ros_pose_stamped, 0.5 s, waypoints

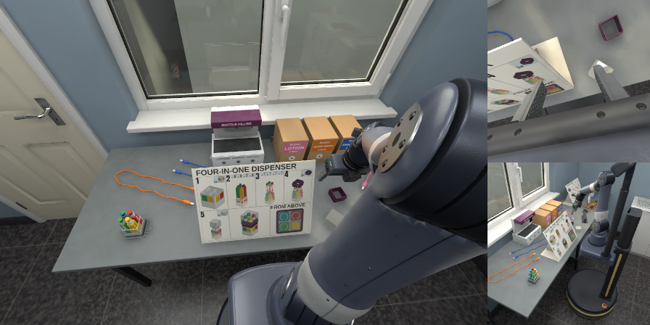R 377 -181 258, 29 2 -96, -5 -100 -3, 72. Base. Head -6 49. Camera 18 145 774, 66 -7 -75, -10 -99 0
pose: {position: {x: 0.3774, y: -0.1809, z: 0.2582}, orientation: {x: -0.989, y: 0.027, z: -0.144, w: 0.014}}
gripper: {position: 0.0719}
base: {forward: 0.0000, left: 0.0000, turn_left: 0.000}
head: {pan: -0.101, tilt: 0.850}

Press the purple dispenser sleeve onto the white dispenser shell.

pose: {position: {x: 0.4274, y: -0.3177, z: 0.1142}, orientation: {x: -0.982, y: -0.055, z: -0.180, w: 0.010}}
base: {forward: 0.0001, left: -0.0002, turn_left: 0.000}
head: {pan: -0.102, tilt: 0.850}
